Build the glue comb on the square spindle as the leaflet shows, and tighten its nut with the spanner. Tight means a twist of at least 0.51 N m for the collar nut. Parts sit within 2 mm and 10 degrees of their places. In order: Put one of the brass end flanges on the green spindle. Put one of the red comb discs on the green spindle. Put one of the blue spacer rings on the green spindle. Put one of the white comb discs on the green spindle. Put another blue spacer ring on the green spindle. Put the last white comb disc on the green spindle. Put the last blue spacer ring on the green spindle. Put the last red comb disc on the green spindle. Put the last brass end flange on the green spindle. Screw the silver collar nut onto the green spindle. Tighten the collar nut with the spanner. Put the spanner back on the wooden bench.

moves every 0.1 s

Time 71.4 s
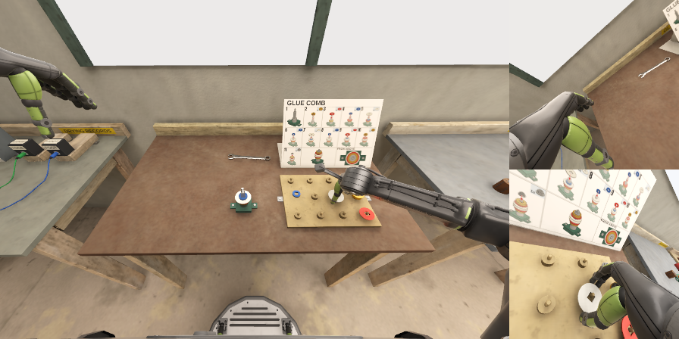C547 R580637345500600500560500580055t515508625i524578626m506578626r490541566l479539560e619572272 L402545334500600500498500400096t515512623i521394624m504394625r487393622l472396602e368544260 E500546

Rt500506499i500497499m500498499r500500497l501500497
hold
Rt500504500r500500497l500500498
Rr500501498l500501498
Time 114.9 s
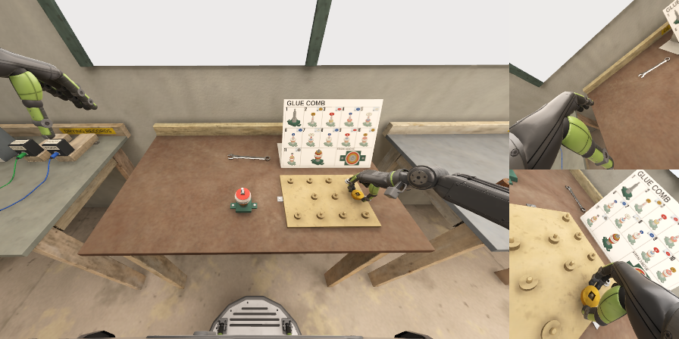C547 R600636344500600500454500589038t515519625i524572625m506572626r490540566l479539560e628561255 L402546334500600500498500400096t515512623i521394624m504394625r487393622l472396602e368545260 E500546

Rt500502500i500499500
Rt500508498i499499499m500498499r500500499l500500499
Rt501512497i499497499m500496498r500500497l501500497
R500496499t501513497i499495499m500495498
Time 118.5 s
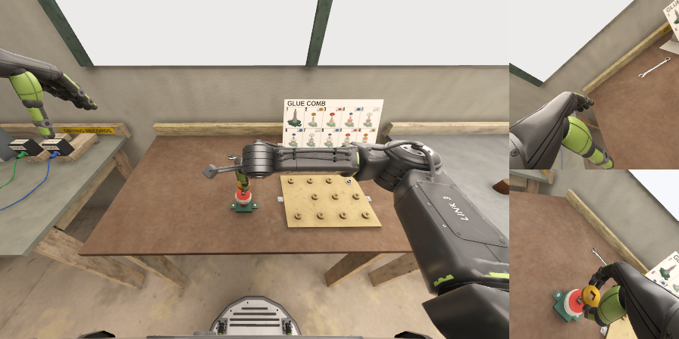C547 R491611339499600501477499597036t516521624i524572625m506572625r490543556l478542551e575562309 L402546334501600500498500400096t515512623i521394624m504394625r487393622l472396602e369545259 E500546

R497506494
R499508497
R501511499
R502513499
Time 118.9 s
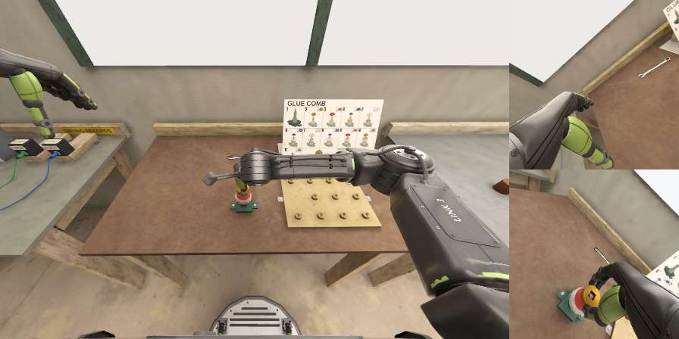C547 R490616338499600501477499597036t516521624i524572625m506572625r490543556l478542551e574564309 L402546334501600500498500400096t515512623i521394624m504394625r487393622l472396602e369545259 E500546

R501511499500501500500
R501509499
R501507499
R501505500
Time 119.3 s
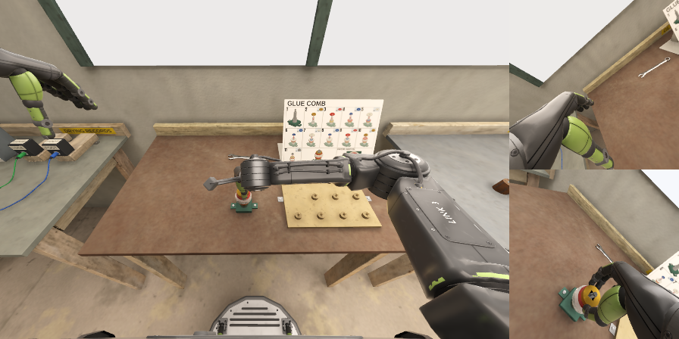C547 R490620338500600501478499597036t515521624i524572625m506572625r490543556l478542551e573567308 L402546334500600500498500400096t515512623i521394624m504394625r487393622l472396602e369545259 E500546

R501503499
hold
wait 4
R502498498
Re500495501
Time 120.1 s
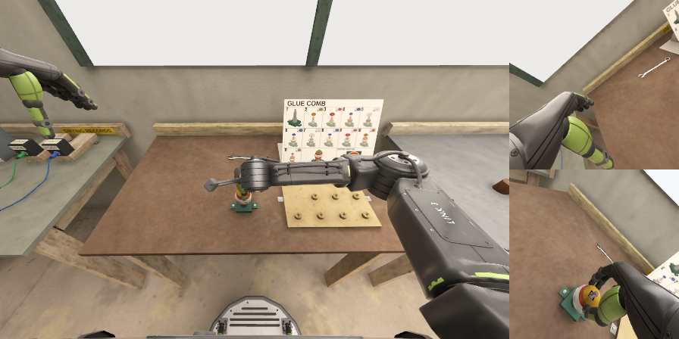C547 R490621338500600501477499597036t515521624i524572625m506572625r490543556l478542551e573568308 L402546334501600500498500400096t515512623i521394624m504394625r487393622l472396602e369545259 E500546

hold
hold
hold
R501499499
R501500500
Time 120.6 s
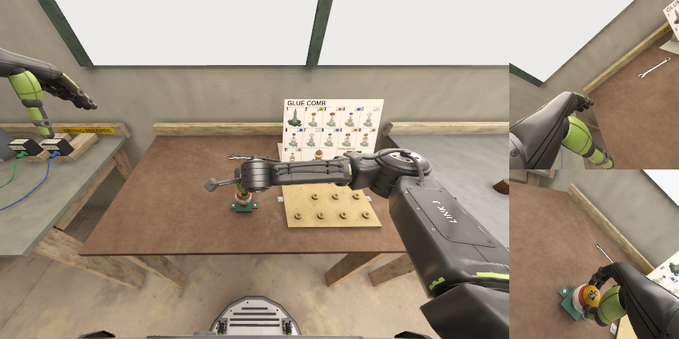C547 R490621338500600501477499597036t515521624i524572625m506572625r490543556l478542551e574566308 L402546334501600500498500400096t515512623i521394624m504394625r487393622l472396602e369544259 E500546

R501500500
R500500500
R501500499
R502501499
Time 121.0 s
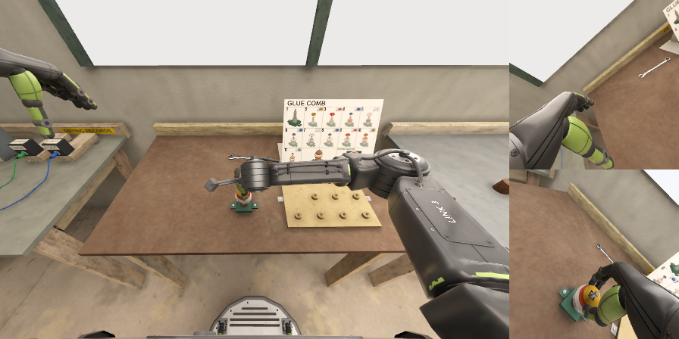C547 R490621338499600501477499597036t515521624i524572625m506572625r490543556l478542551e573567309 L402546334501600501498501400096t515512623i521394624m504394625r487393622l472396602e369545260 E500546

hold
hold
R502500500
R501500500
hold
